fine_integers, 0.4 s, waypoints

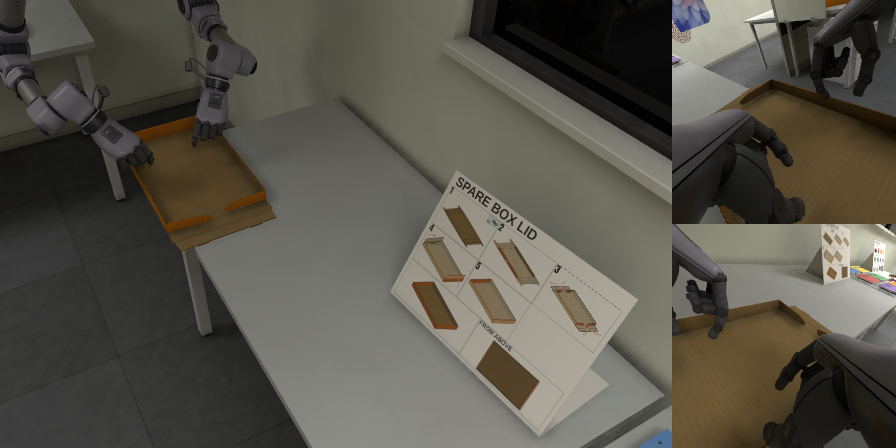R 244 -118 821, -20 27 -94, 87 49 -4, 21, tips 15 21 124, 23 72 125, 5 44 75, -11 40 66, -27 38 60. L 215 49 817, -20 -26 -94, -89 45 7, 21, tips 15 -21 125, 23 -71 126, 5 -43 75, -11 -40 67, -27 -38 60. Camera 1669 -353 1786, -66 37 -66, 49 87 0
24396,-11798,82104,-14378,-24250,-1918,2142,1500,2110,12398,2268,7151,12530,500,4351,7463,-1128,3994,6641,-2705,3763,5958,21485,4899,81691,14952,-23874,1666,2095,1496,-2143,12459,2265,-7130,12575,500,-4347,7466,-1129,-4009,6657,-2704,-3759,5958

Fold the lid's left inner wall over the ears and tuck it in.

40260,-14998,82302,-12180,-25902,-5300,2154,1508,2087,12400,2231,7161,12527,500,4345,7406,-1122,3995,6632,-2702,3762,5953,31844,3690,80465,13521,-25213,3891,2105,1506,-2137,12456,2228,-7140,12572,500,-4328,7482,-1132,-4010,6673,-2680,-3779,6006
